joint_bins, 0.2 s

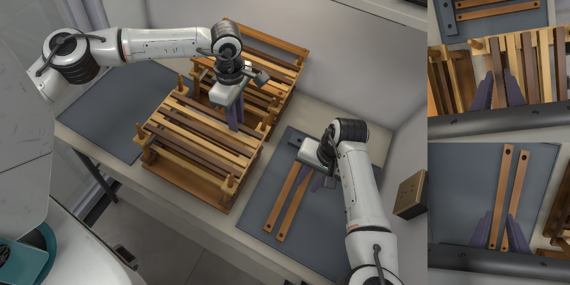R joints 94 36 -99 67 -85 85 23, 581 -268 99, 0 0 -100, -13 99 0, 31. L joints 102 3 -98 53 -70 82 -34, 571 -28 187, 2 -21 -98, -99 -12 0, 24. Torso joints 341. Base. Camera 156 -225 846, 43 27 -86, 59 -81 4

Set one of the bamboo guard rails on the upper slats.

126 126 128 128 125 121 130 61 132 130 130 130 130 131 129 59 128 128 128 128
